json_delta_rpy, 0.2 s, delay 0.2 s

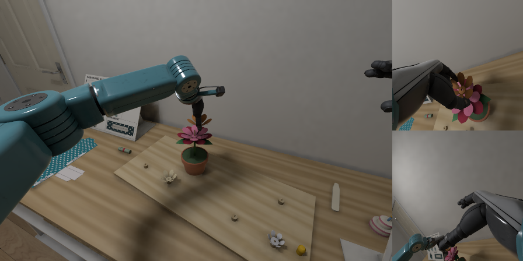R 502 -211 457, 26 97 -3, 94 -24 23, 96, tips 15 -12 123, 21 106 124, 4 106 125. L 684 126 244, 6 -13 -99, -97 -22 -3, 34, tips 15 -13 124, 15 -80 125, 6 -44 73. Base. Camera 168 20 549, 82 19 -54, 22 -97 0

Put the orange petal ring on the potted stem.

{"left": {"position": {"x": 0.1, "y": 1.0, "z": 0.2}, "rotation": {"roll": 0.0, "pitch": -0.1, "yaw": -0.3}, "grip": 0.32}}
